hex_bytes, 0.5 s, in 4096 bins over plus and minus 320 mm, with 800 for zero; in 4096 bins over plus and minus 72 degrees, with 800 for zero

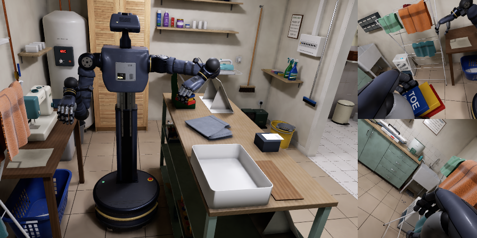R -506 564 1195, 6 94 -33, 17 -34 -93, 40, tips 15 19 124, 21 74 125, 4 74 125, -12 75 122, -27 77 109. L 58 431 1277, -22 96 18, 75 5 66, 50, tips 15 -10 124, 21 -75 125, 4 -74 125, -12 -75 121, -28 -73 109. Base. Camera 769, 3 40 92, 100 -7 0

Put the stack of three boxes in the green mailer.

800800800800800800949800800800800800800800800800800800800800800800800800800800800800A3680080080080080080080080080080080080080080080045A8007FF
